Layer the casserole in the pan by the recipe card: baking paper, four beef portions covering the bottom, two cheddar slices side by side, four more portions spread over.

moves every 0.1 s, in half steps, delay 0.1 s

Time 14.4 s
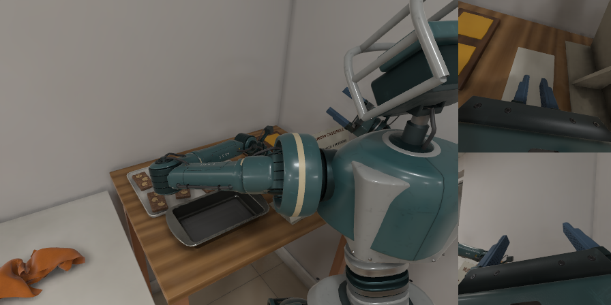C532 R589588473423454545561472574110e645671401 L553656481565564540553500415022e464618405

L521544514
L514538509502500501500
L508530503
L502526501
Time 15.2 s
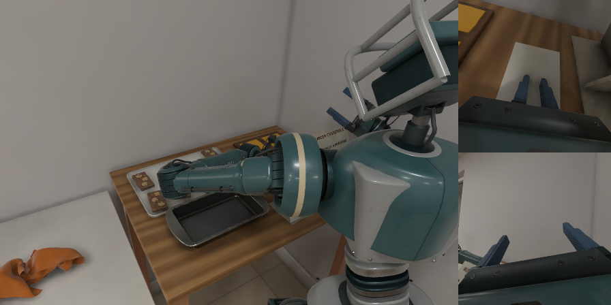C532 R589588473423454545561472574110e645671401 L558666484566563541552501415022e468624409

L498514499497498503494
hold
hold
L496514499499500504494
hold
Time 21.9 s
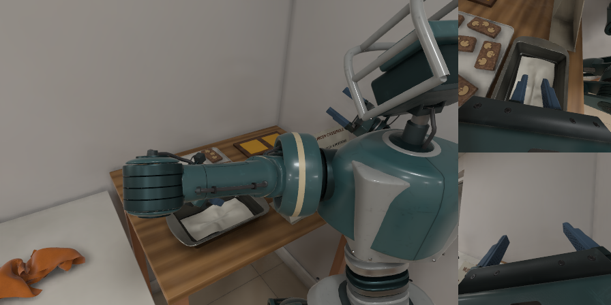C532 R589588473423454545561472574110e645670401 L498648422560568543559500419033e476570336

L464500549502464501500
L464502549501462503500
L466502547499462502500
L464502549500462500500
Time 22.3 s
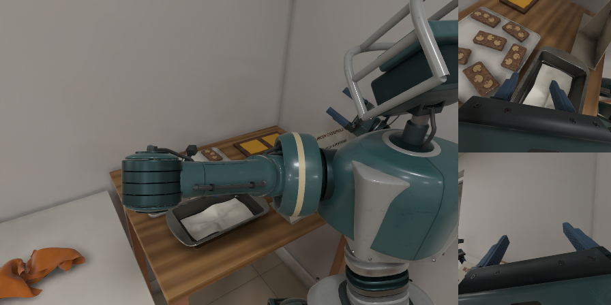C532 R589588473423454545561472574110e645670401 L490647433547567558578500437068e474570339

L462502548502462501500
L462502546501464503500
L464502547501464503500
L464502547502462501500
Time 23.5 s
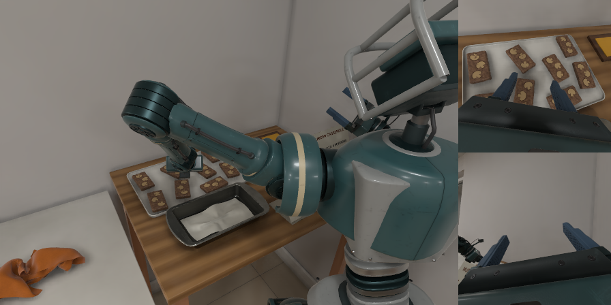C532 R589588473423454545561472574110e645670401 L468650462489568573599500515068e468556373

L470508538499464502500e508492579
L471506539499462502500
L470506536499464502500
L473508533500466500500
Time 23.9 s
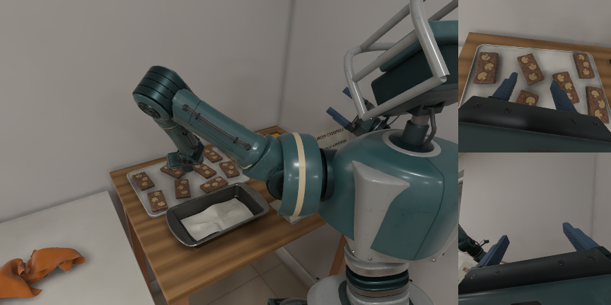C532 R589588473423454545561472574110e645670401 L462651471470568566591500542068e470554390

L477508530502468501500
L481506525502474501500
L486502516500484500500
L493500508500492500500
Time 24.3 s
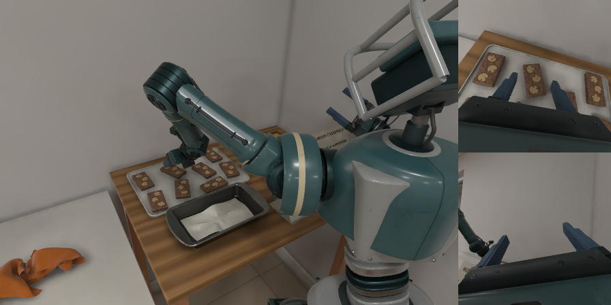C532 R589588473423454545561472574110e645670401 L457653477455568558579500562068e471556401

hold
hold
hold
L493516513
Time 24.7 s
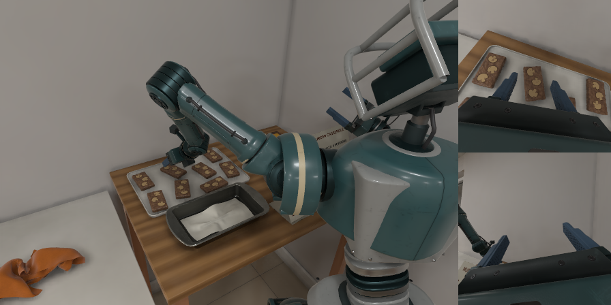C532 R589588473423454545561472574110e645670401 L456653478453568556576500565068e472556403

L488532523
L486542523499500502500
L493538514
L497532508
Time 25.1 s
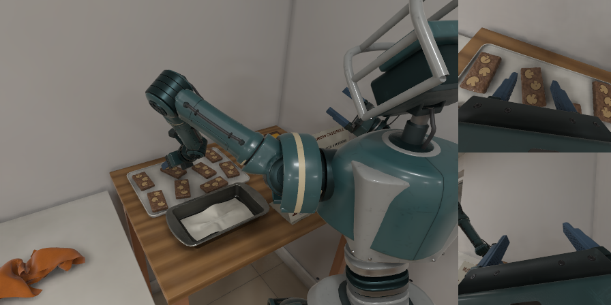C532 R589588473423455545561472574110e645670401 L453660483453568556576500565068e470562407

L499526502
L500516500
L500506500
hold
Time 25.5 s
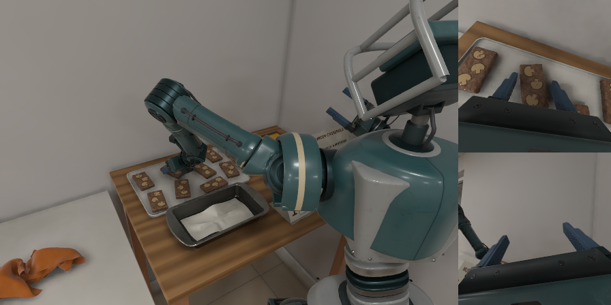C532 R589588473423454545561472574110e645670401 L453665483452568556576500565068e468567409

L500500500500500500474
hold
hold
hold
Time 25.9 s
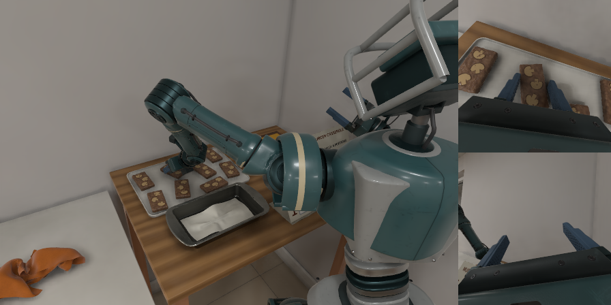C532 R589588473423454545561472574110e645670401 L453665483452568556576500565052e468568409

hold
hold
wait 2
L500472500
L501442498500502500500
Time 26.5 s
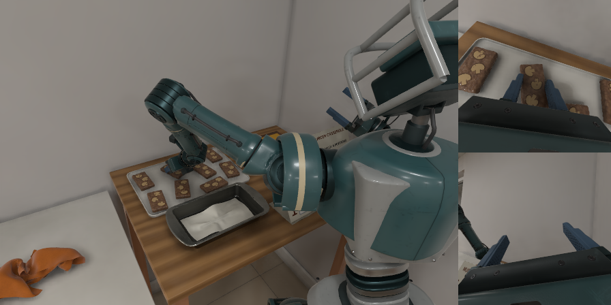C532 R589588473423454545561472574110e645670401 L453664483452568556576500565045e468567409

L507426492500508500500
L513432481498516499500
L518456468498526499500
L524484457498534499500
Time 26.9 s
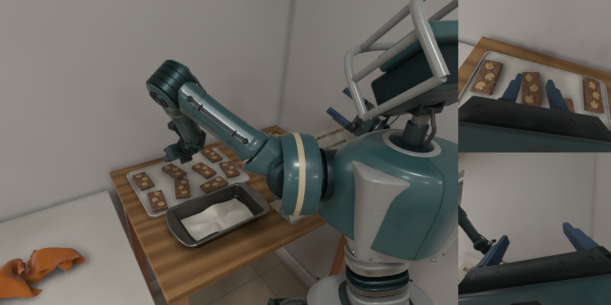C532 R589588473423454545561472574110e645670401 L455650480458568560582500558044e472555402

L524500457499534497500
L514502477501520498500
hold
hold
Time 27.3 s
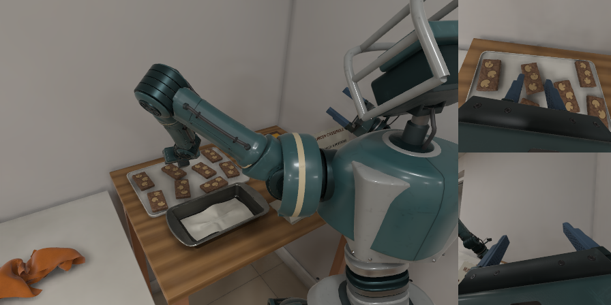C532 R589588473423454545561472574110e645670401 L459649473470568567591500541042e470554389

L500500500
hold
L500500500500498500524
L498506506500490500500
L496512511500482500500
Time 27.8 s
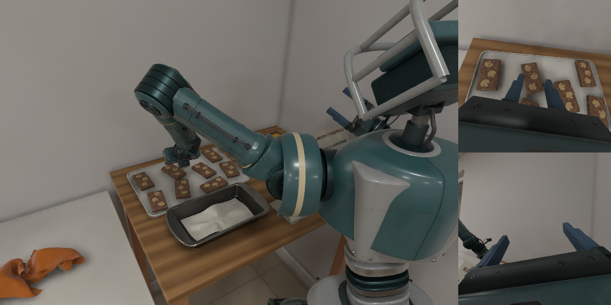C532 R589588473423454545561472574110e645670401 L459649473470568567591500542043e470554389

L495516515500474500500
L495516515502470501500
L496514511501472503500
L497510508499480502500
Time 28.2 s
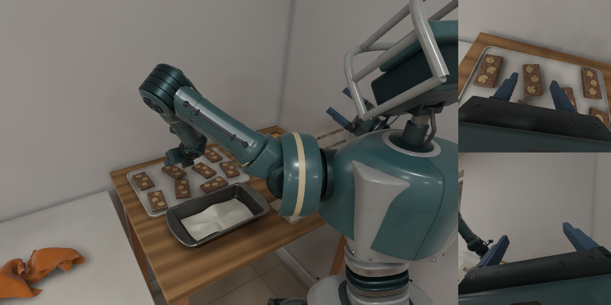C532 R589588473423454545561472574110e645670401 L458652476459568560582500557066e470556397

L499504504500490500500
L499500502
L500500500
hold
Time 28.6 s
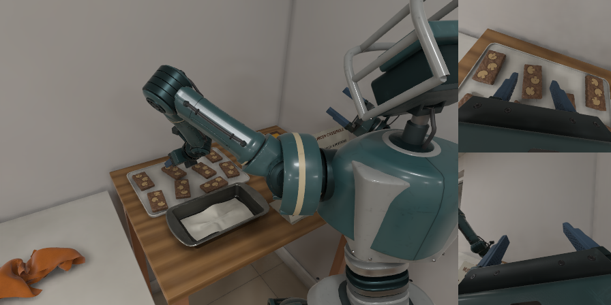C532 R589588473423454545561472574110e645670401 L458653477453568556576500564066e470558401

L499502502
L490514511
L482530521
L482538521
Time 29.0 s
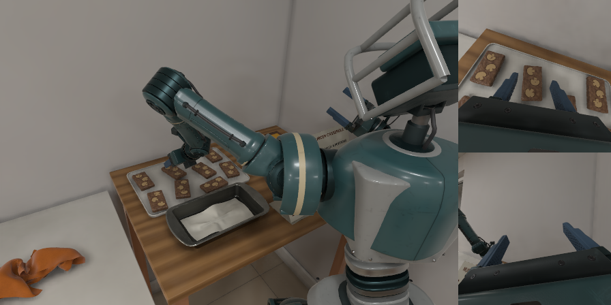C532 R589588473423454545561472574110e645670401 L456655479453568556577500564066e470559402

L486538516
L493534508
L499530504
L500518500
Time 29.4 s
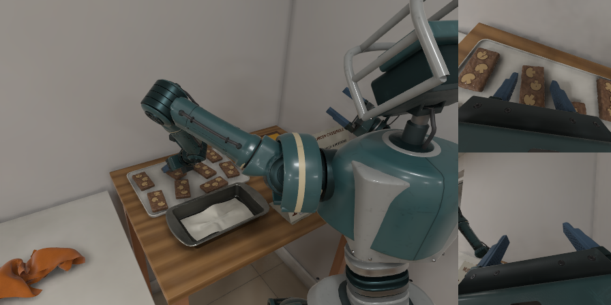C532 R589588473423454545561472574110e645670401 L454663482453568556577500564066e467567406

L500506500
hold
L500500500498500499496
hold
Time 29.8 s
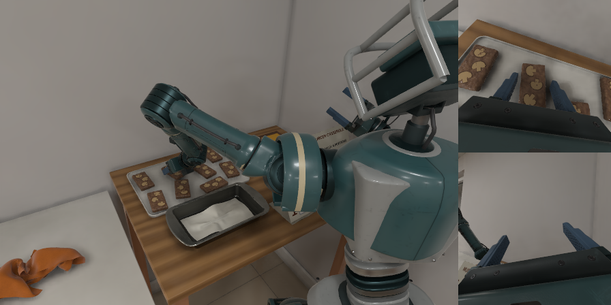C532 R589588473423454545561472574110e645670401 L454665482453568556576500564066e466569406

L500500500500500500496
hold
L500500500500500500496
hold
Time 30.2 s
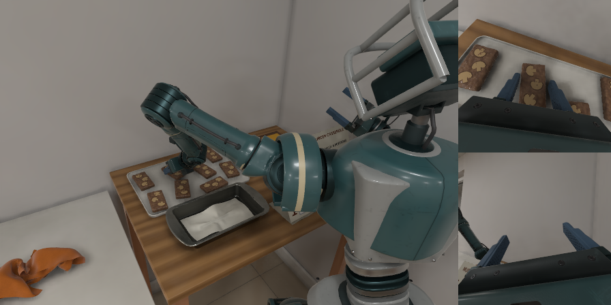C532 R589588473423454545561472574110e645670401 L454665482453568556577500564054e467569406

L500500500500500500496
hold
L500500500500500500496
hold
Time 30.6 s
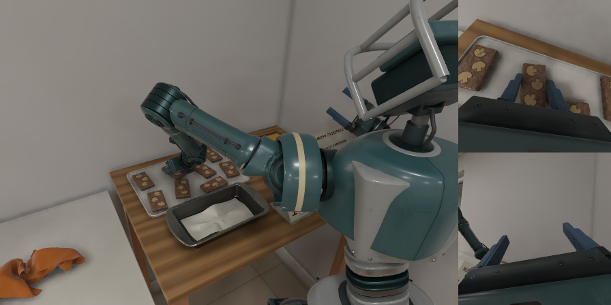C532 R589588473423454545561472574110e645670401 L454665482453568556577500564048e467569406

L500500500500500500496
hold
L500500500500500500496
hold
L500500500500500500496
hold
L500500500500500500505
L500498500
L500476500
L500450500500502500500
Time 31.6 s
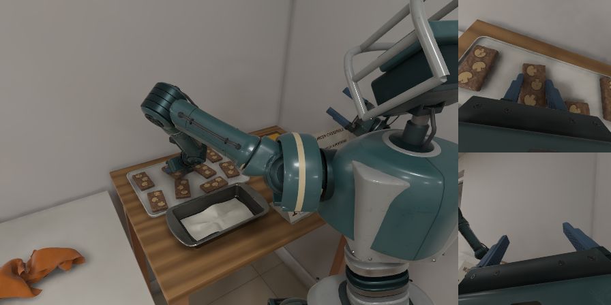C532 R589588473423454545561472574110e645670401 L454664482453568556577500564044e467569406

L506432494500508500505
L510430484500512500500
L514450471500522500500
L520478461500530500500
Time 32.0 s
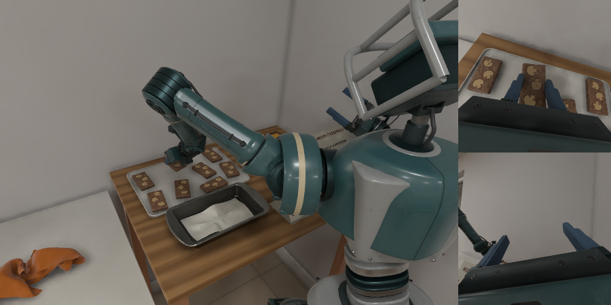C532 R589588473423454545561472574110e645670401 L455652481456568559580500560043e470557401

L526496456498534499500
L529500455498536499500
L529502455500536500500
L529502453501536498500
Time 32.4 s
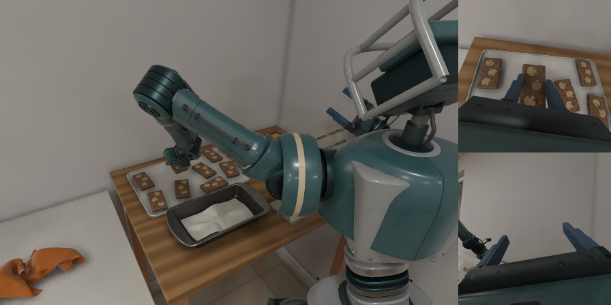C532 R589588473423454545561472574110e645670401 L460649471471568567592500539043e469554386

L527502452498536499500
L529502453498536499500
L530502451498536499500
L528502451501536498500
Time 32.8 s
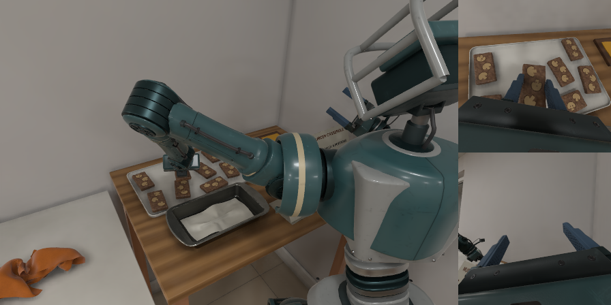C532 R589588473423454545561472574110e645670401 L466649461491568572599500513043e468556370

L526502452501534498500
L527502452498534499500
L530502451498536499500
L528502451498536499500
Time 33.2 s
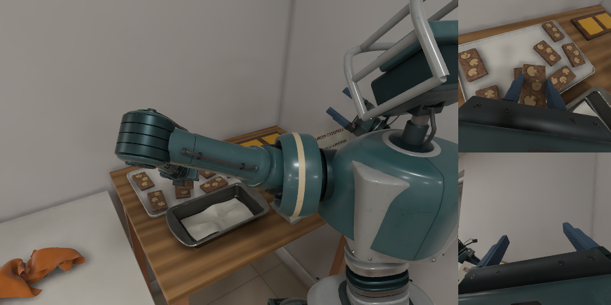C532 R589588473423454545561472574110e645670401 L472649450510568572599500486043e469563354

L529502449501536498500
L529502449501536498500
L529500449498536499500
L527500448498536499505e515504476
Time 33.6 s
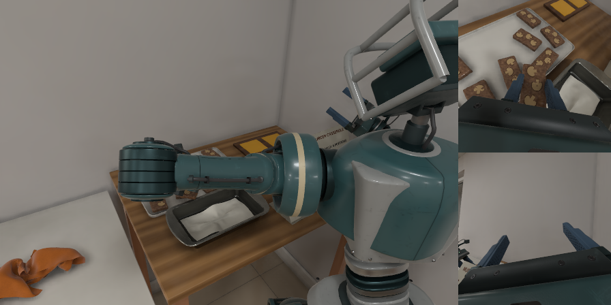C532 R589588473423454545561472574110e645670401 L478650439529568568592500460043e473569341

L527500448498536499500e512508479
L527500448501536498500e512508479
L527500448501536498500e510506484
L528502446498536499500
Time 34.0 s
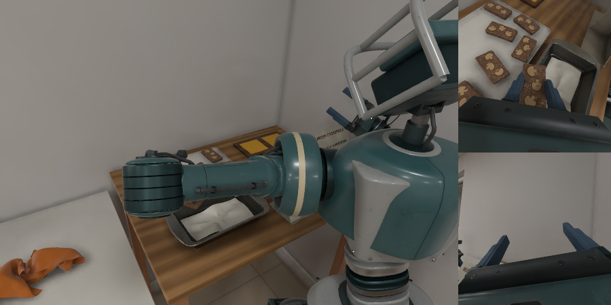C532 R589588473423454545561472574110e645670401 L484650428546568557578501437042e476571336

L525500447498536499500
L525500447498536499500
L524500449500534500500
L523502453500532500500
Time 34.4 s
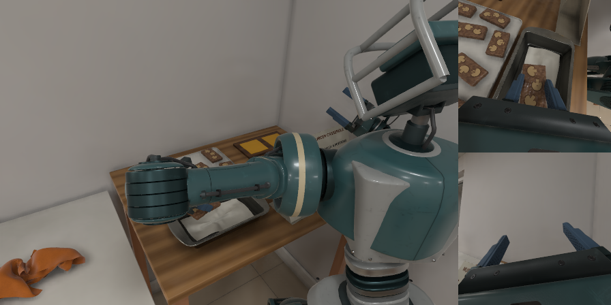C532 R589588473423454545561472574110e645670401 L489650416559568543558500419042e478571333

L518500462501526498500
L512500472498518499500
L505500485498510499500
hold
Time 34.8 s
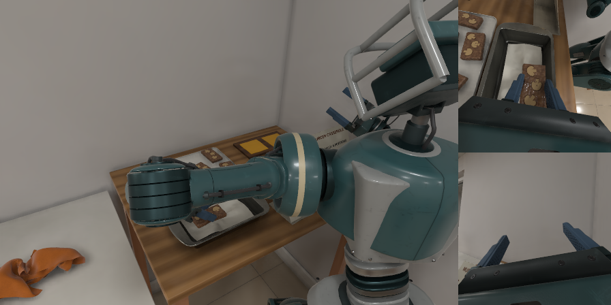C532 R589588473423454545561472574110e645670401 L493650408566568531542500409042e479571332

L500500500
hold
L500502500
L502522501497500508500
L502546501495500515500
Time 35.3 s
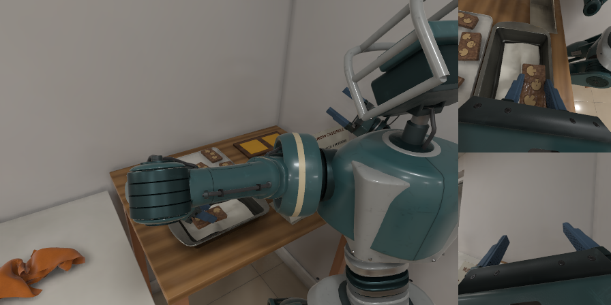C532 R589588473423454545561472574110e645670401 L493650407567568529540500408042e478571333

L500554500495500515500
L501548498493500513500
L501536498495500509500
L501526498
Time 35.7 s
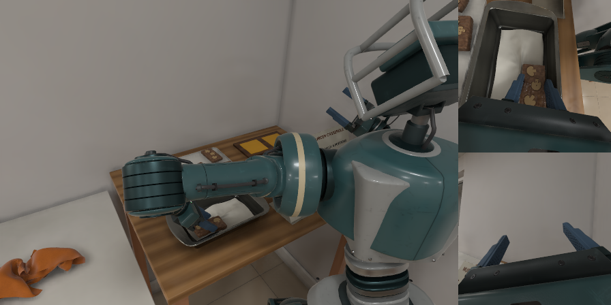C532 R589588473423454545561472574110e645670401 L494661407560575527541500409042e475571337

L498516499
L498506499502500501512
hold
hold
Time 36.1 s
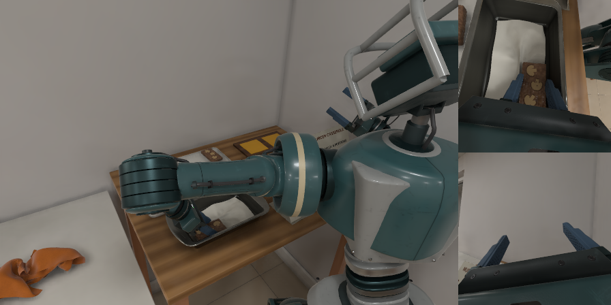C532 R589588473423454545561472574110e645670401 L493664407559576526541500409050e474572338

hold
hold
L500500500
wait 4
L499474502
L499446502
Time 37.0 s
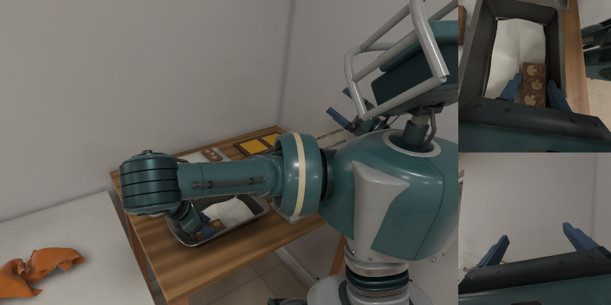C532 R589588473423454545561472574110e645670401 L494664407559576527540501409054e474572338

L499430504500498500500
L497428509500494500512
L487446525501484498500
L480470539501472496500
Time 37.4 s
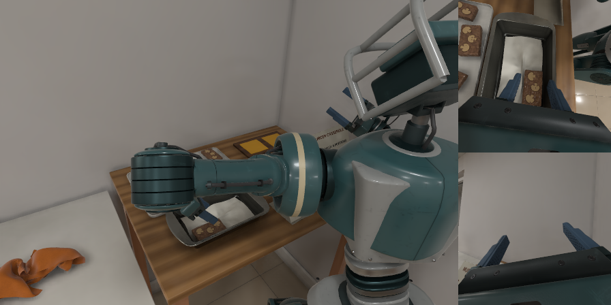C532 R589588473423454545561472574110e645670401 L493649409557577528543501410059e480566334

L474490548503466497500
L474500550503466497500
L472502549503466497500
L472504549503464497500
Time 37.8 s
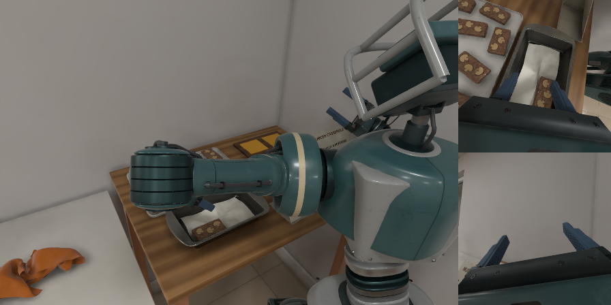C532 R589588473423454545561472574110e645670401 L488647419551575542563500423066e479566335

L473504548503464499500
L473504546503464499500
L471504545504466499500
L472506543504466499500
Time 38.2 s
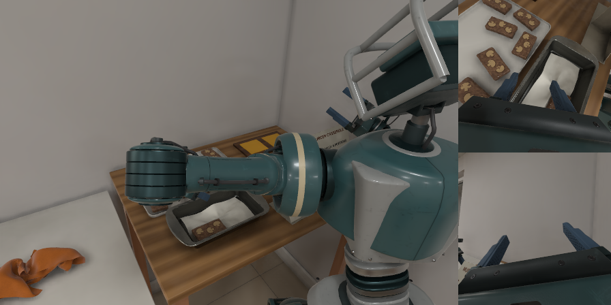C532 R589588473423454545561472574110e645670401 L482648429540573555582500442066e477566338

L473508541504464499500
L473508539504464499500
L474508537504466499500
L472508537504466501500
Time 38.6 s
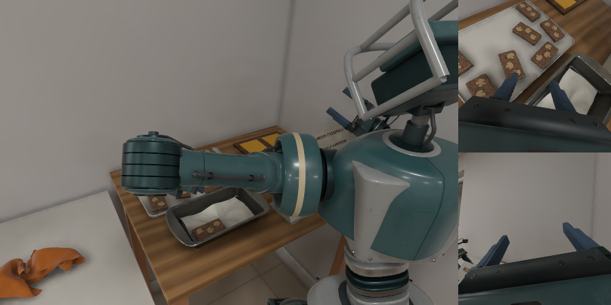C532 R589588473423454545561472574110e645670401 L476650438525571566594500465066e474566342

L470508536504464501500
L473510533504464499500
L474510531504468499500
L477510528504472501500
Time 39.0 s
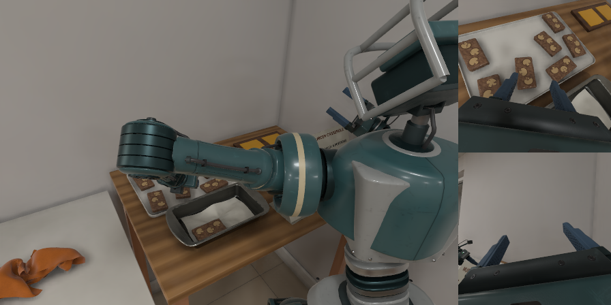C532 R589588473423454545561472574110e645670401 L470652446507569572600500491066e471563350

L482508521502476501500
L488504515502484501500
L494500506502492501500
L497500501
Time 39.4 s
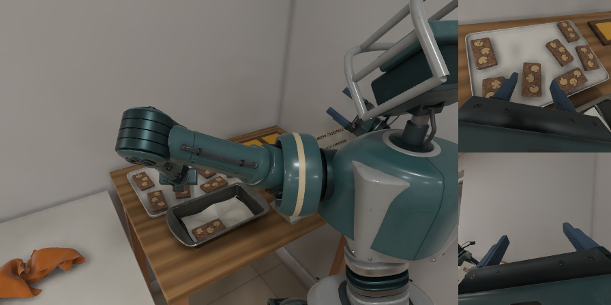C532 R589588473423454545561472574110e645670401 L467653450496568573600500506066e469562357

L500500500
hold
L501502504
L498516518
L495530532
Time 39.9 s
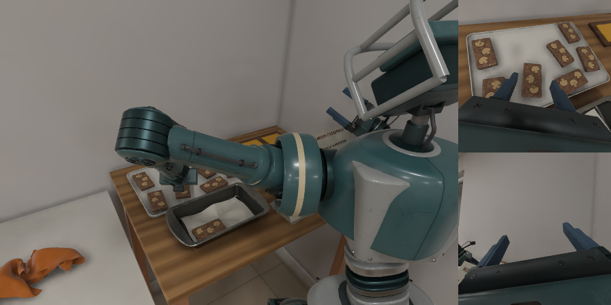C532 R589588473423454545561472574110e645670401 L467653450495568573600500506066e468562358

L497538533497500501500
L498536525
L499534515
L500530506
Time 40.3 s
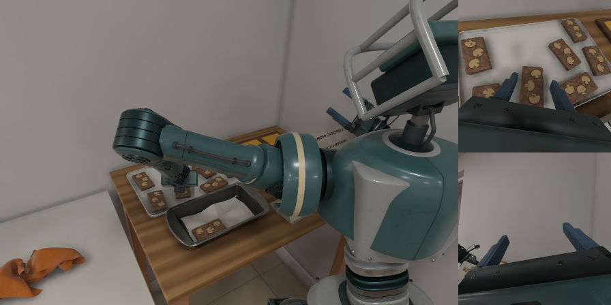C532 R589588473423454545561472574110e645670401 L466661457495569572600500506066e464567366

L500518500
hold
L500500500
L500500500500500500474
